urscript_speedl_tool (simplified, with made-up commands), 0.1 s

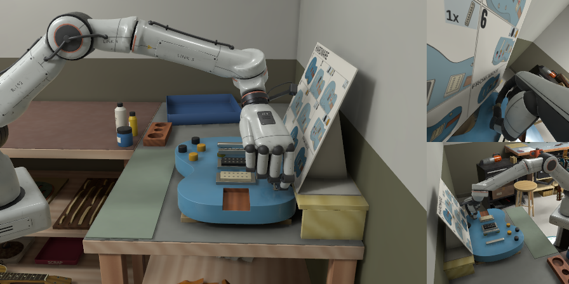R 140 444 882, 1 100 -4, 24 -4 -97, 0, tips 25 52 153, 28 79 156, 9 64 89, -14 61 79, -31 59 72. Base. Camera 512, 0 35 94, 100 0 0

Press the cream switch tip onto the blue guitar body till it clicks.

speedl(in_tool([-0.002, -0.001, 0.007, 0.00, 0.00, 0.00]), a=5)
rq_move(254)
set_thumb([0.000, 0.000, 0.000])
set_index([0.000, 0.000, 0.000])
set_middle([0.000, 0.000, 0.000])
set_ring([0.000, 0.000, 0.000])
set_little([0.000, 0.000, 0.000])
set_base([0.000, 0.000, 0.00])
